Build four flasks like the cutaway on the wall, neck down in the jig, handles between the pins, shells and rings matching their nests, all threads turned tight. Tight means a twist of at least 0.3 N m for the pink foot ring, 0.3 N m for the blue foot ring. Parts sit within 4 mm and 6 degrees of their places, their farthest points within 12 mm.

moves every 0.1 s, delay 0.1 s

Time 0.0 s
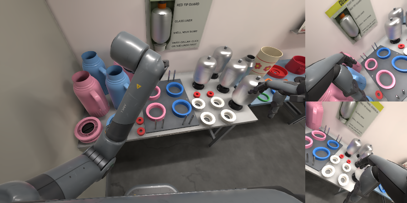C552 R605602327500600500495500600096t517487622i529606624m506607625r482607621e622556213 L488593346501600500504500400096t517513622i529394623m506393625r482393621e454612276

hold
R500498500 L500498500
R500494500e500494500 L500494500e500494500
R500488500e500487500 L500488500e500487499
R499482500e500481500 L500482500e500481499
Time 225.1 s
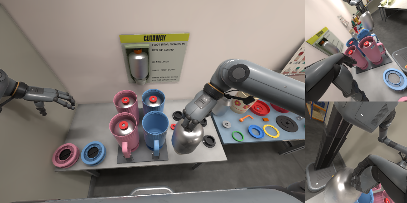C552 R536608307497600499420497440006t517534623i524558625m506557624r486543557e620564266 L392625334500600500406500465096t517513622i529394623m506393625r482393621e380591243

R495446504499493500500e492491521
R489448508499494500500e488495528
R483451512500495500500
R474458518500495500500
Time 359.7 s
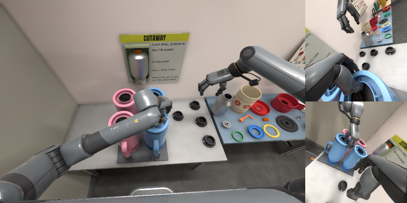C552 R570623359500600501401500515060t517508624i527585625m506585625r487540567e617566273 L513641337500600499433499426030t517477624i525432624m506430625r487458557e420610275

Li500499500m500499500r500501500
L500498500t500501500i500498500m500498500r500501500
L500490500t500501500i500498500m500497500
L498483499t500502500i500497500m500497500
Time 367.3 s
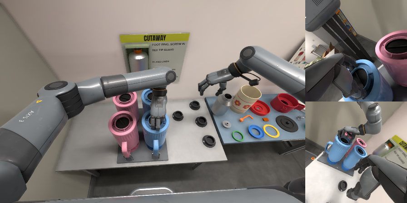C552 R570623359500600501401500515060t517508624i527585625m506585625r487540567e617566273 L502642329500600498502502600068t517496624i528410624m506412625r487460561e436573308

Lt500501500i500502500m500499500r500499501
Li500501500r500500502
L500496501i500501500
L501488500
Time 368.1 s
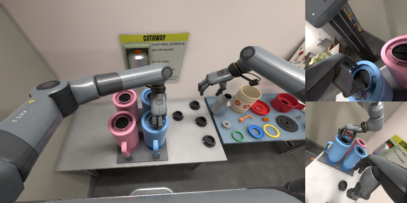C552 R570623359500600501401499515060t517508624i527585625m506585625r487540567e617566273 L502638329499600499480500598070t517497624i527411625m506410625r487459564e429573307

L498500499500445499500r500500501
L500500499500446499500e454501478
L501500499500448499500
L500500499500450500500
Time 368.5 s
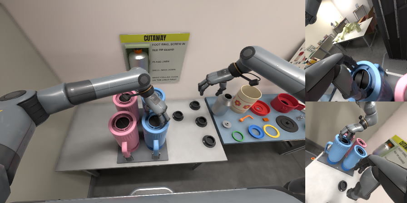C552 R570623359500600501401500515060t517508624i527585625m506585625r487540567e618566273 L502638329499600499415500553072t517498623i528409625m506409625r487460567e410574299

L500500499500452500500
L501500498500453499500
L501500498500453498500
L501500498501451499500e498540474
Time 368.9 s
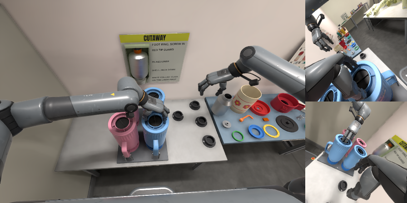C552 R570623359500600501401500515060t517508624i527585625m506585625r487540567e617566273 L502638329499600498401498483072t517498623i528409625m506409625r487460567e398575291

L501501499501448500500
L501500500501446500500
L501501500501448500500
L501511500501465500500
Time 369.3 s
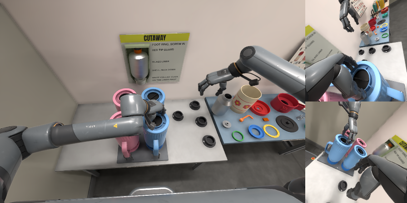C552 R570623359500600501401500515060t517508624i527585625m506585625r487540567e617566273 L502638328500600498440498420072t517498623i528409625m506409625r487460567e401593281

L501521500501488501500
L499518500501515501500e490491501
L498512499500536501500t500502500
L497511499498545501500
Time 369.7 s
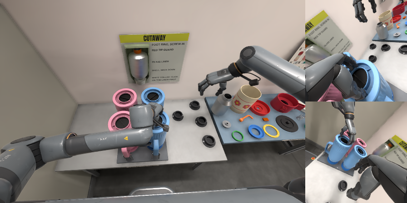C552 R570623359500600501401500515060t517508624i527585625m506585625r487540567e617566274 L503641329501600500458501409070t517496623i528410625m506409624r487460567e405599280

L498511500498547501500t500503500
L499511501498547501500i500498499
L498511501498546502500t501504500
L497511501498545502500m500499502
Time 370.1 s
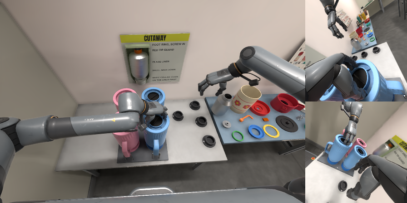C552 R570623359500600501401500515060t517508624i527585625m506585625r487540567e618566274 L503642329501600501410501456070t516496623i527410625m506409624r487460567e398582287

L497511501498543502500i500497500m500498502
L498511501498543502500
L498511500498546502500t500505500i500497500
L498511500498547503500i500497500
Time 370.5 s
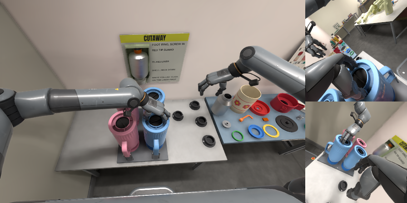C552 R570623359500600501401500515060t517508624i527585625m506585625r487540567e617566274 L503642329502600501402501520070t517496623i528410625m506409624r487460567e403568298

L499511500498547503500m500498502
L500511501499548503500t499506500i500497500
L500511500500547503500t499507500
L500511500500538503500i500496499m500498502
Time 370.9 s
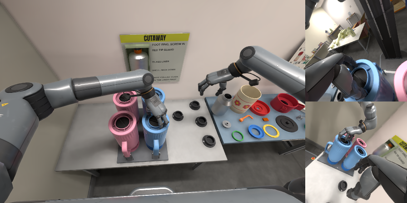C552 R570623359500600501401500515060t517508624i527585625m506585625r487540567e617566274 L503642329502600499438502578070t518496624i528410625m506409624r487460567e419571305

L499511500500526502500t498508499
L499511500501519502500e520499505
L499511500501517502500t497508499m500497502
L498510501501513502500
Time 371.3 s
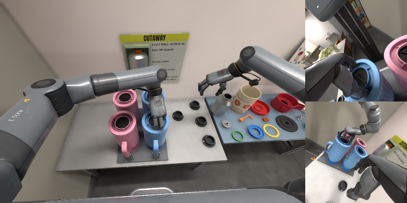C552 R570623359500600501401500515060t517508624i527585625m506585625r487540567e617566274 L503642329502600497476503597071t520497624i528408624m506409625r487460567e430570309

L496510501502508502500t493508498m500496502
hold
R497500502 Lt491510497i500499500m500495501
Li500500501
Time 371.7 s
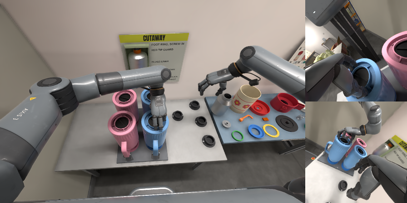C552 R570623359500600501401499515060t517508624i527585625m506585625r487540567e617566274 L503642329502600496484504599070t520495624i528407624m506410625r487460567e432570309

L495511500t491511497m500494501
Lt491512497i500501500
Li500501500
Lt492513498m500493501
L495509501503503503500t492513498i500501500m500492501
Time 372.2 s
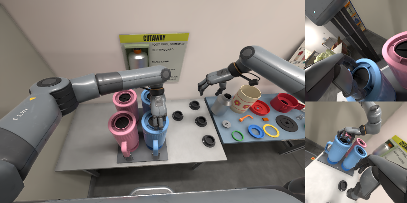C552 R570623359500600501401499515060t517508624i527585625m506585625r487540567e617566274 L503642329502600496484504599069t518495623i528408625m506411625r487460567e432570309

R499501501 L495508501503501503500t492513497
R500500501 L496505501502501502500m500491501
R500500501 L496501501502501502500
L497493501t497513497m500491501
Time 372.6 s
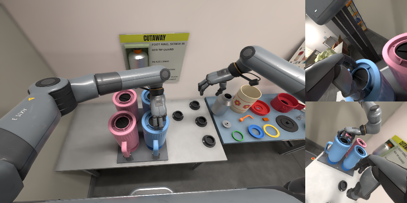C552 R570623359500600501401500515060t517508624i527585625m506585625r487540567e617566274 L503642329501600496481504598070t512496623i528409625m506410625r487460567e432570309

L499483500t500512498m500491500
L501483499t501509498
Lt504496501m500502499
L500499500t505492502m500506499
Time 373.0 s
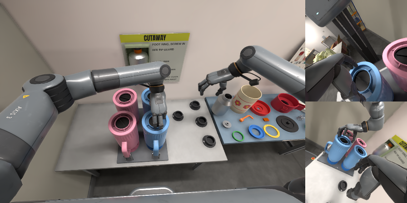C552 R570623359500600501401500515060t517508624i527585625m506585625r487540567e617566273 L502636329500600498482502598085t511507621i528409625m506401625r487460567e430568309

Lt505491502m500506499
Lt503495502m500504500
Lm500502500
Lt500500501i500499500m500500501
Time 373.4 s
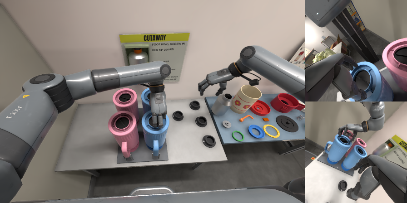C552 R570623359500600501401500515060t517508624i527585625m506585625r487540567e617566273 L502636329500600498483502598073t517499623i528409625m506408625r487460567e430568309

L494496500500497500500t500506500i501493500m500494500
L486491502500494500500t500511499i501491501m500488500
L474485504500490500500t500513498i501490500m500486500e471488495
L465480506500487500500i501492498m500490499
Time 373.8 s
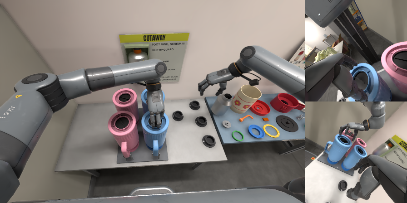C552 R570623359500600501401499515060t517508624i527585625m506585625r487540567e617566273 L498634330500600499477501597089t516506623i528400625m506400625r487460567e426567308

L459476507500485500500i501495498
L457475506500483500500
R499500500 L459476506500484500500
R500500500 L464478506499486500500e469485483
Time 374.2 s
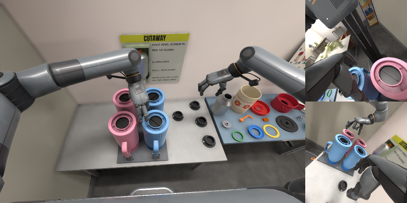C552 R570623359500600501401500515060t517508624i527585625m506585625r487540567e617566273 L481624333500600499454501589096t516513622i529398625m506393624r487460567e409561303

L472483505499489500500e477486486
L481488504500492500500
L490494502
hold
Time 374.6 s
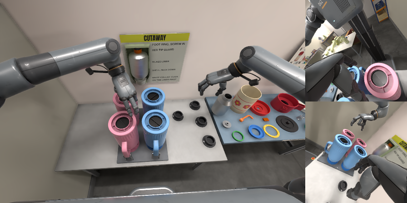C552 R570623359500600501401500515060t517508624i527585625m506585625r487540567e617566273 L470617335500600499442501581096t516513622i529398625m506393624r487460567e398555296

L500500500
hold
hold
hold
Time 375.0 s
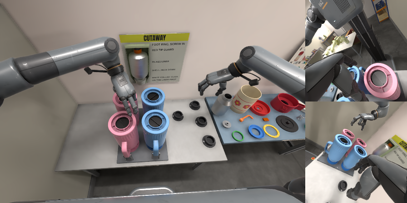C552 R570623359500600501401500515060t517508624i527585625m506585625r487540567e617566273 L469617335500600499442501581096t516513622i529398625m506393624r487460567e397555296

hold
hold
hold
hold
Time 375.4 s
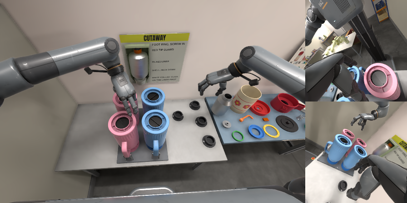C552 R570623359500600501401500515060t517508624i527585625m506585625r487540567e617566273 L469617335500600499442501581096t516513622i529398625m506393624r487460567e398555296

hold
hold
hold
hold
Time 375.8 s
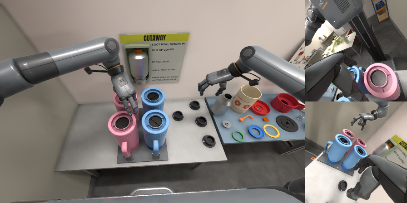C552 R570623359500600501401500515060t517508624i527585625m506585625r487540567e617566273 L469617335500600499442501581096t516513622i529398625m506393624r487460567e397555296

done
